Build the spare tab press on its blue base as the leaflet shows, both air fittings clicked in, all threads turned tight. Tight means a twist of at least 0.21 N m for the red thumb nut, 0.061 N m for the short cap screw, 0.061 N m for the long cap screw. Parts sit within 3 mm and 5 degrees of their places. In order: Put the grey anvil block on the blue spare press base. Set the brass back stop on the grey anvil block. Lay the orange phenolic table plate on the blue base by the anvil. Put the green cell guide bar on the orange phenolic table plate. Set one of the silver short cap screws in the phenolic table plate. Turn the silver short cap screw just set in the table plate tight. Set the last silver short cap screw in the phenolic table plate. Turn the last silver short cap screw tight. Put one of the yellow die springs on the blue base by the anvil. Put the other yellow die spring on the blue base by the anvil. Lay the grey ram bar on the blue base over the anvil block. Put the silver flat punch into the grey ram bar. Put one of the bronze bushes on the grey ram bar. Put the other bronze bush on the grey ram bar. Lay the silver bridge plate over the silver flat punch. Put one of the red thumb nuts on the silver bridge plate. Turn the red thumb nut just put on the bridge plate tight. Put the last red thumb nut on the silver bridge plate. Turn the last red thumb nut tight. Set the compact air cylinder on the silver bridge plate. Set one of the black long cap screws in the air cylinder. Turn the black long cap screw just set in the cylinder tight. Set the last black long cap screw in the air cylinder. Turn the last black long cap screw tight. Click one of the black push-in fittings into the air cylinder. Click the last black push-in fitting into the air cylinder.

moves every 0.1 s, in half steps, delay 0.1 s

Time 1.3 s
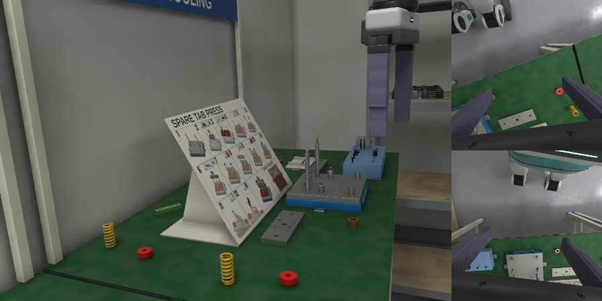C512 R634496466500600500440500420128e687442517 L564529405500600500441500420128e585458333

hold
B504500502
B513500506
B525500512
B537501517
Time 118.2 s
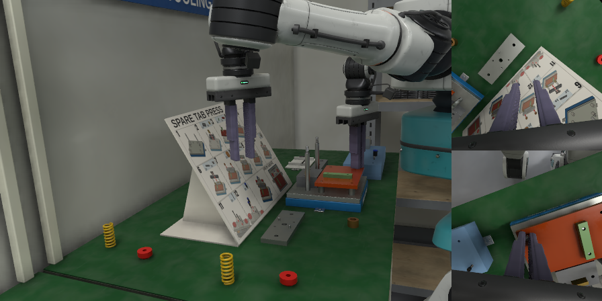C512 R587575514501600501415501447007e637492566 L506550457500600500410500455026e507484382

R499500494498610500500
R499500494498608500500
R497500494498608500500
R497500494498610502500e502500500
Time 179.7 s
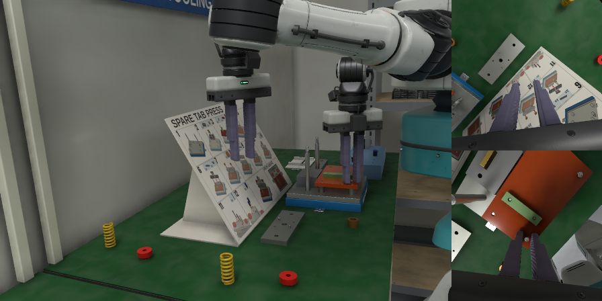C512 R573575483500600500598500519015e610497547 L506550457500600500410500455026e507484382

R500500500500390500500
R500500500500390500500
R500500500500390500500
R498500498500392500500
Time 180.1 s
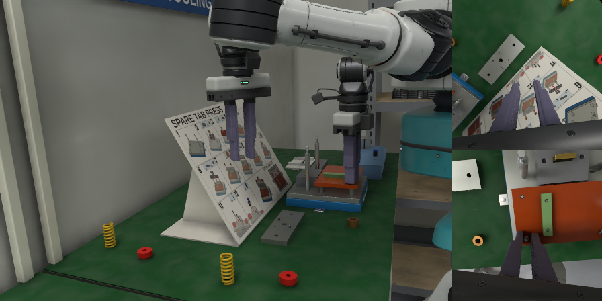C512 R573575483500600500552500585015e610497547 L506550457500600500410500455026e507484382

R498500498500392500500
R500500500500390500500
R502500500500390500500
R500500500500390500500
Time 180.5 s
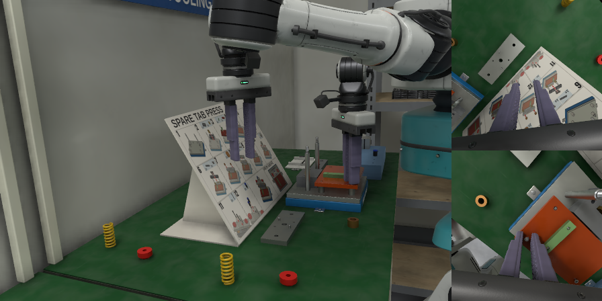C512 R573575482500600500473500596015e609496547 L506550457500600500410500455026e507484382

R500500500500390500500
R500500500500392500500
R500500502500392498500
R500500502500390498500
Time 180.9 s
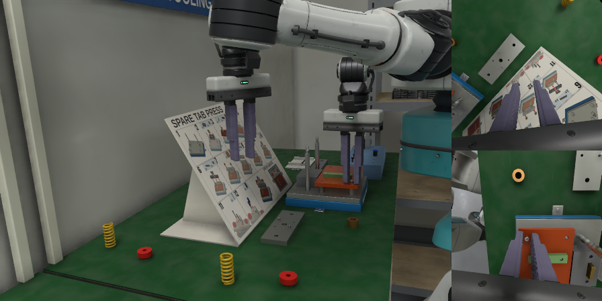C512 R573575482500600500411499545015e610495547 L506550457500600500410500455026e507484382

R500500500500390500500
R500500500500390500500
R500500500500390500500
R500500500500392500500
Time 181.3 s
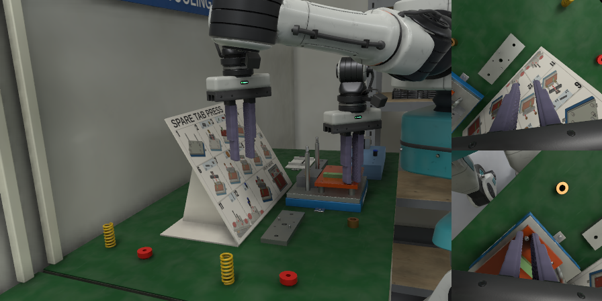C512 R573575483500600500407500464015e610495547 L506550457500600500410500455026e507484382

R500500500500392500500
R500500500500390500500
R500500500500390500500
R500500500500390500500
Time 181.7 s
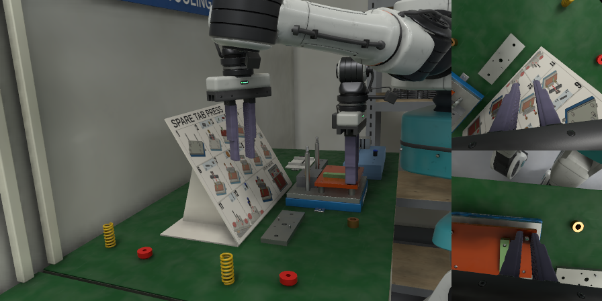C512 R573575483500600500463500407015e610495547 L506550457500600500410500455026e507484382

R500500500500392500500
R500500500500392500500
R500500500500390500500
R500500500500408500500
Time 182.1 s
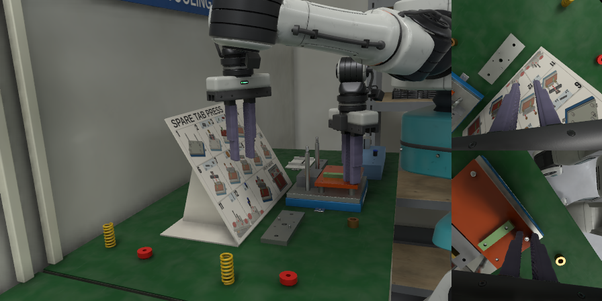C512 R573575483500600500543500410015e610495547 L506550457500600500410500455026e507484382

R500500500500450500500
hold
hold
hold
